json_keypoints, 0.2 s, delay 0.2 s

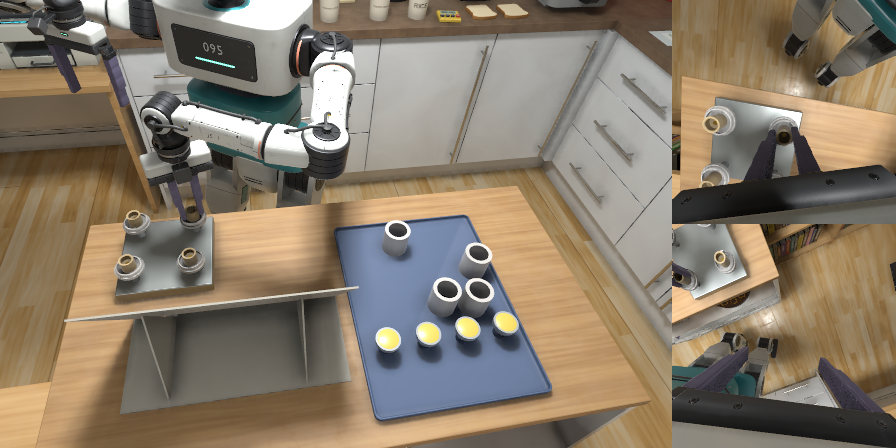R 259 -259 232, 0 0 -100, 0 -100 0, 128. L 394 45 91, 0 0 -100, -76 65 0, 28. Base. Camera 928 560 837, -63 -20 -75, -35 93 5
{"right": {"points": [259.4, -259.3, 352.1, 259.3, -185.2, 232.2, 259.4, -333.2, 232.0]}, "left": {"points": [393.8, 44.9, 211.3, 375.8, 60.4, 91.2, 412.3, 28.9, 91.4]}, "base": [0.0, 0.0, 0.000]}

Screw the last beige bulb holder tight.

{"left": {"points": [394.1, 45.0, 211.4, 394.2, 63.8, 91.4, 393.9, 25.6, 91.5]}}
